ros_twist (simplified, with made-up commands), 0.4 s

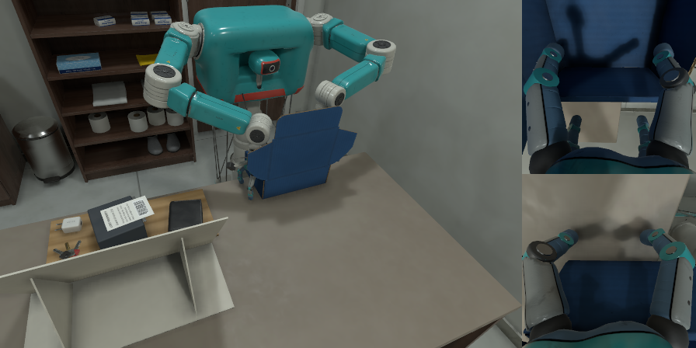R 505 -169 834, 0 3 -100, -71 70 2, 98, tips 0 -55 123, 55 0 123, 0 57 123, -55 0 123. L 477 60 889, 0 0 -100, -70 -71 0, 126, tips 0 71 123, 71 0 123, 0 -69 123, -70 0 123. Base. Camera 1187 -490 1531, -68 33 -65, 39 92 6

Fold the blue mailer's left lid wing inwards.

right_twist: {linear: {x: 0.000, y: 0.000, z: 0.000}, angular: {x: 0.00, y: 0.00, z: 0.00}}
right_gripper: {position: 0.098}
right_thumb: {thumb_x: 0.000, thumb_y: 0.000, thumb_z: 0.000}
right_index: {index_x: 0.000, index_y: 0.000, index_z: 0.000}
right_middle: {middle_x: 0.000, middle_y: -0.005, middle_z: 0.001}
right_ring: {ring_x: 0.000, ring_y: 0.000, ring_z: 0.000}
left_twist: {linear: {x: -0.018, y: 0.155, z: 0.099}, angular: {x: -0.46, y: -0.14, z: -0.02}}
left_gripper: {position: 0.126}
left_thumb: {thumb_x: 0.000, thumb_y: 0.000, thumb_z: 0.000}
left_index: {index_x: 0.000, index_y: 0.000, index_z: 0.000}
left_middle: {middle_x: 0.000, middle_y: 0.000, middle_z: 0.000}
left_ring: {ring_x: 0.000, ring_y: 0.000, ring_z: 0.000}
cmd_vel: {linear: {x: 0.000, y: 0.000}, angular: {z: 0.000}}
